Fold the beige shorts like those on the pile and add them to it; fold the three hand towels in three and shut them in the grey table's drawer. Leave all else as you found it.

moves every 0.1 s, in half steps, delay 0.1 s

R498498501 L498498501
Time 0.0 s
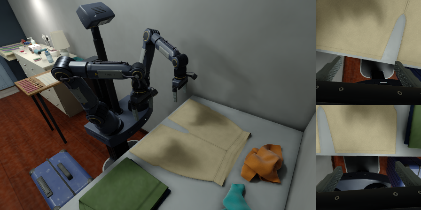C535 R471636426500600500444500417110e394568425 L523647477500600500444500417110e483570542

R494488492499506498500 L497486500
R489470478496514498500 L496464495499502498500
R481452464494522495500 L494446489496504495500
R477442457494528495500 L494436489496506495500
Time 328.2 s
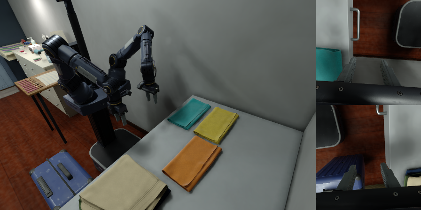C535 R436656434503600498575497433050e374552456 L478657481503600498425504567050e472567554

hold
hold
hold
L490516497496500495497
L482536493490498490500
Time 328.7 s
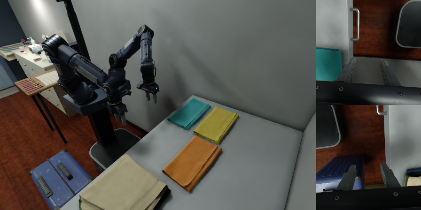C535 R436656434503600498575497433050e374552457 L478657481503600498425504566050e472567554

L477550490486498485500
L479556486485498484500
L481562482484498482493
L484564479483498480489
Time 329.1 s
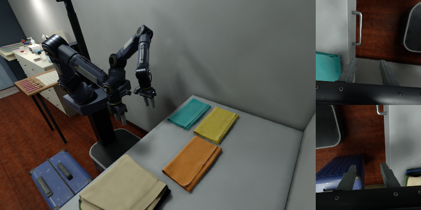C535 R436656434503600498575497433050e374552457 L474666479513599490425516565047e471567551

L483568475483498480500
L487568472483498480497e480522437
L494566469484500482500e482530436
L501564469485500484497e483538435
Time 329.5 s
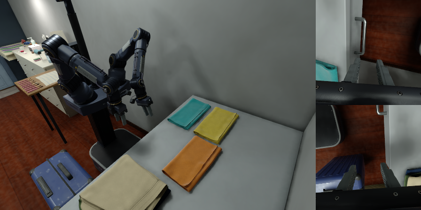C535 R436656434503600498575497433050e374552457 L471681473526594479428534561033e467569540

L507558467486500485500
L510556467488500487500
L514548469489500488500
L514538472492500489500
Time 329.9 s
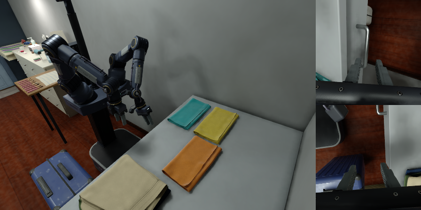C535 R436656434503600498575497433050e374552456 L473695465537588469433548557030e464581525

L508522484494500492500
L502506496498500497497
L500498503499500498497
L500498503500500500497
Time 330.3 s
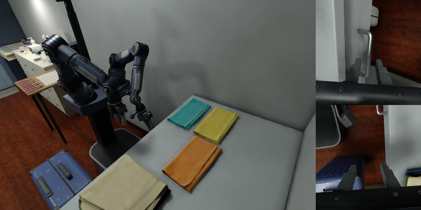C535 R436656434503600498575497433050e374552456 L474700462540585466435553555030e464584523

L498498501
hold
hold
L504510499
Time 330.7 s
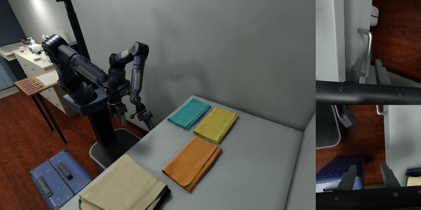C535 R436656434503600498575497433050e374552456 L474700462540585466435553555027e464584523

L509524496
L511532492
L513528490499500498497
L513526490499500498497
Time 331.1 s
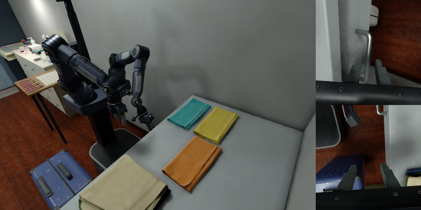C535 R436656434503600498575497433050e374552456 L477705460541585466435553555027e465590521

L512522493
L508512497500500500497
L501504502500500500497
L498498501
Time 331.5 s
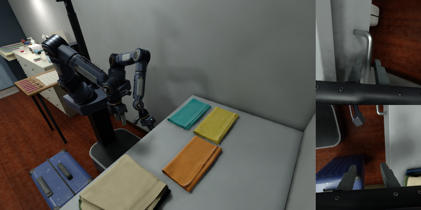C535 R436656434503600498575497433050e374552456 L479709459541585466435553555024e465593520

L498498501500500500492
hold
hold
hold
L498498501498500501491
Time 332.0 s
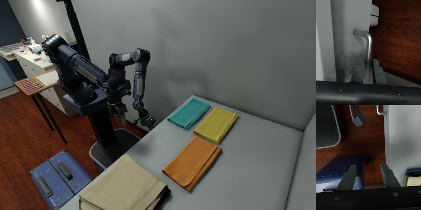C535 R436656434503600498575497433050e374552456 L478709459541585466435553555016e465593520

hold
L498500504500500500500
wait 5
L496500505
L493500508
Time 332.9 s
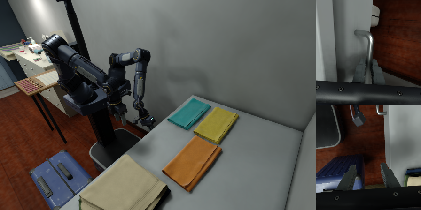C535 R436656434503600498575497433050e374552456 L479709459541585466435553554012e466593520

L490500510
L487500512
L485500514
L482500516
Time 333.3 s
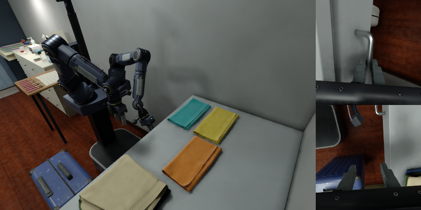C535 R436656434503600498575497433050e374552457 L477709460541585466435553554012e466593520

L482500516
L484500515
L488500511
hold
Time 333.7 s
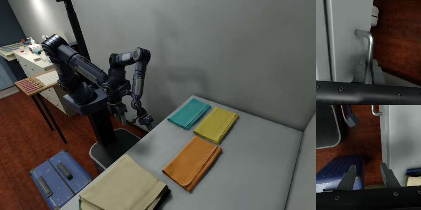C535 R436656434503600498575497433050e374552457 L475709462541584465435554554012e466592520

hold
L485500514504500502500
L474500522505500504500
L468500527506502505500
L468500527505502506500
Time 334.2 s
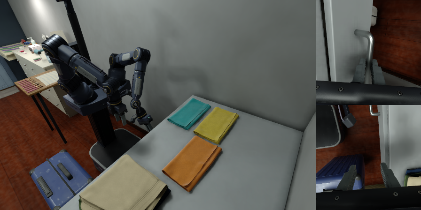C535 R436656434503600498575497433050e374552457 L473709463540585466434553554012e465592520

L467500530505502506500
L464500532508500507500
L464500532508500507500
L464500532508502507500
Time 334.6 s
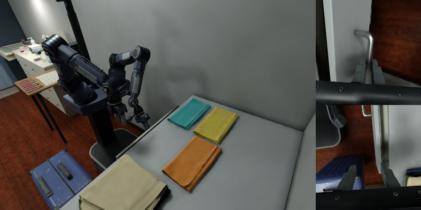C535 R436656434503600498575497433050e374552457 L466709469537588469432548556012e465589521

L461500535508502507500
L459500536508502507500
L459502536509500508500
L461502535509500508500
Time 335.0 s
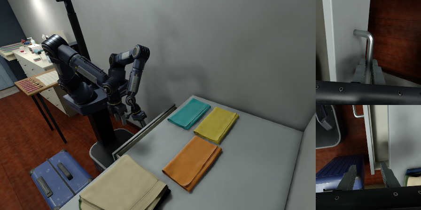C535 R436656434503600498575497433050e374552457 L460709474533590472431544558012e465588522

L463502533506502508500
L461502535506502508500
L463502533508502507500
L463502533509500508500
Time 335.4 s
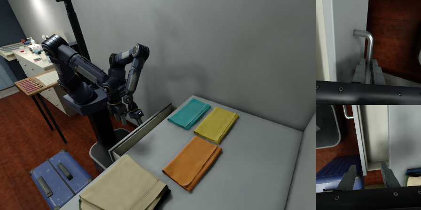C535 R436656434503600498575497433050e374552456 L452709481528593476429538559012e464586522

L465502529508500507500
L466502528508502507500
L468502527506502508500
L471502525505502506500
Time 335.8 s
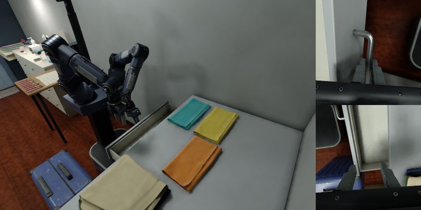C535 R436656434503600498575497433050e374552456 L447709485525594479427533560012e464586522

L480502517
hold
hold
L487500512505502504500
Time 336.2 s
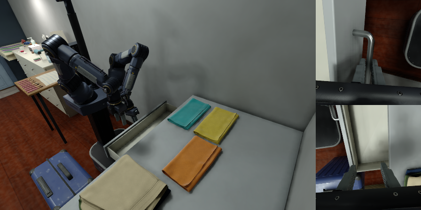C535 R436656434503600498575497433050e374552456 L444709488523595480427531561012e464586522

L479500518506502505500
L477500520
L477500520505502504500
L477500520506502505500
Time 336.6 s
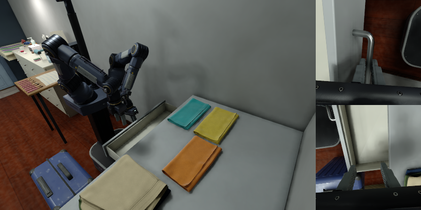C535 R436656434503600498575497433050e374552456 L441709490521596482426528561012e463585522

L476500521506502505500
L476500521505502506500
L476500521505502506500
L477500520
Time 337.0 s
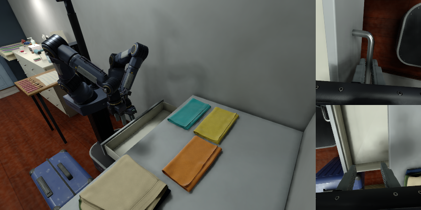C535 R436656434503600498575497433050e374552456 L437709493518597484425524562012e463585522

L477500520505500504500
L477500520506500505500
L479500518506502505500
L484500515504502505500
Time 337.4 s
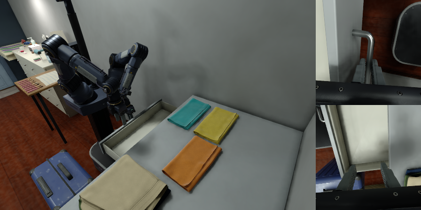C535 R436656434503600498575497433050e374552456 L434709496516598487425521562012e463585521

hold
hold
hold
L488500511
L482500516504502505500
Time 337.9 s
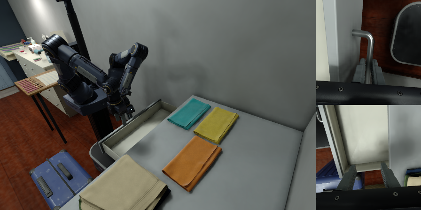C535 R436656434503600498575497433050e374552456 L433709497515598487425520563012e463585521

L477500520
L477500520505502504500
L477500520505502504500
L479500518504502505500
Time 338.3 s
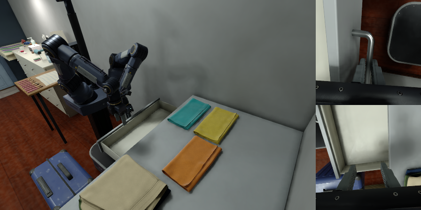C535 R436656434503600498575497433050e374552456 L430709500513598489424518563012e462585521

L477500520505502506500
L477500520
L477500520505502504500
L477500520505502504500
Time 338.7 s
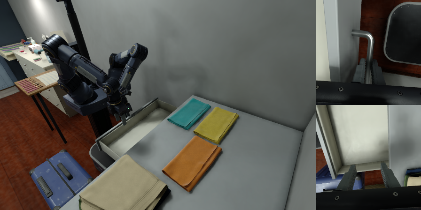C535 R436656434503600498575497433050e374552456 L426709503511599490424515563012e462586520

L477500520505502506500
L477500520
L484500515
hold
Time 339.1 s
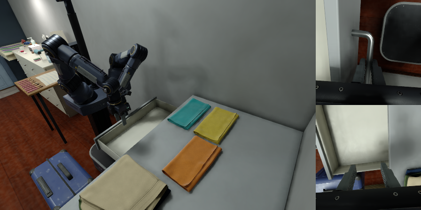C535 R436656434503600498575497433050e374552456 L423709505509599492424512563012e462586520

hold
L495500504504502502510
L497500502504502502516
hold
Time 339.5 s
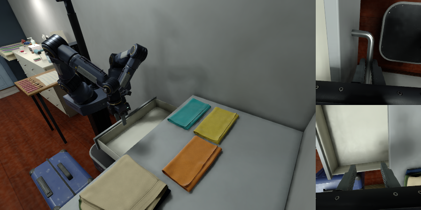C535 R436656434503600498575497433050e374552456 L423709506508599493424511564012e462586519

hold
L498500501500500500500
hold
hold
R504498499499498498500 L496478505
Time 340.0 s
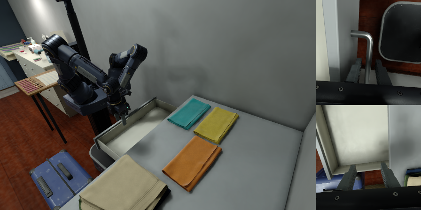C535 R436656434503600498575497433050e374552456 L422709506508599493424510564028e461586519

R509500496498494497500 L495458506500500500503
R511500494 L496444505
R515502494498498497500 L501440502500500500505
R518502491 L503434498
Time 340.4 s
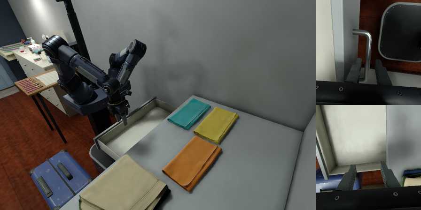C535 R437656433504600497576495435050e374553456 L422701506508599493424510564028e460579523

R520504490496500498503 L506432495
R523504490496500498500 L510434493
R523504490498500497500 L514442492499500498505
R525504486498500497500 L526448485498500497500
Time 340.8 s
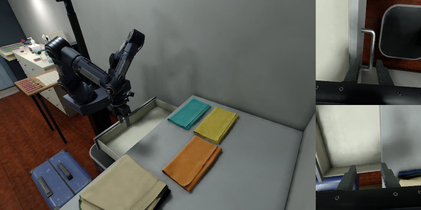C535 R442657430506600495576492436053e378555455 L423687505508599493424510564033e459566533

R525506486498500497500 L537450477498500497503
R529508485498500497500 L553450467496500495500
R532508486498500497500 L565452463496500495503e520490550
R531510484498500497500 L576456458496500495500e524500545
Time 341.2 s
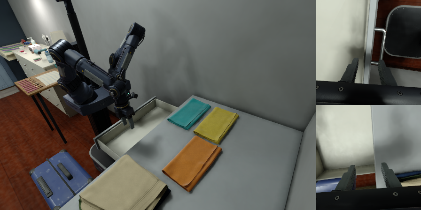C535 R448659427508599494576490436053e381558454 L431676500510599491424514564041e460560544

R531510484498500497503 L582462453496500495503e523504533
R531508484498500497500 L584470449495500494500e521510522
R531508484 L585476450495500494500e521514512
R528510484498500497500 L584486452
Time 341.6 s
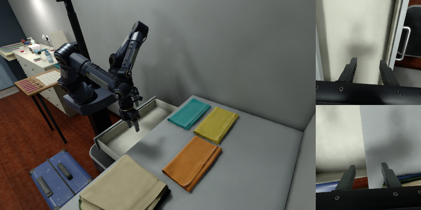C535 R455661423510599492576488436053e386562452 L449668490514598488425518563047e465561552

R526508485498500497504 L577492452499500498504
R526508485 L573498454
R526508485 L572500456
R523508487499502498500 L570500457
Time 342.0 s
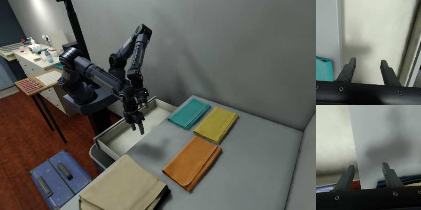C535 R462664419511599491576486436057e392569451 L468666478515598488425519563051e471567550

R522508489 L570500457500502500504
R522506489496502498500 L570500457
R522508489 L566500458
R520506490499500498500 L563500460500500500500e518548474
